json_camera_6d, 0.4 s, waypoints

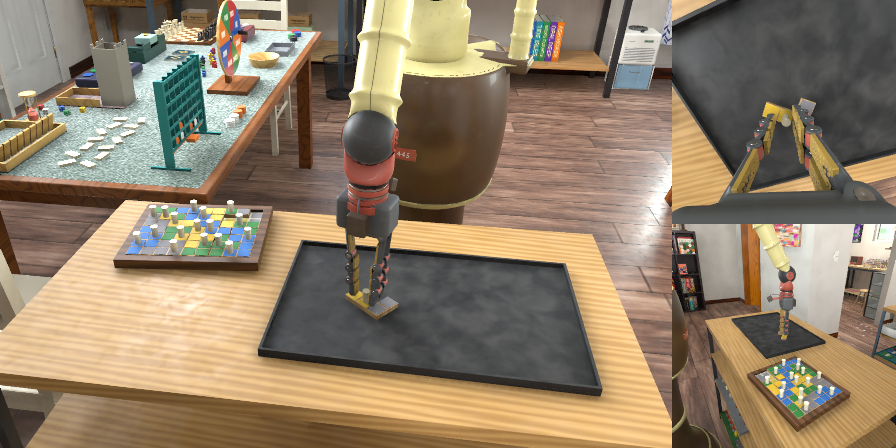R 51 109 1041, 0 86 51, 90 22 -38, 28. Camera 668, 0 -86 -51
{"arm": {"position": [0.051, 0.109, 1.041], "rotation": [0.441, -0.457, 0.773, 0.898, 0.224, -0.379], "gripper": 0.028}}

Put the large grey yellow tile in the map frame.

{"arm": {"position": [0.051, 0.109, 1.041], "rotation": [0.441, -0.457, 0.773, 0.898, 0.224, -0.379], "gripper": 0.000}}
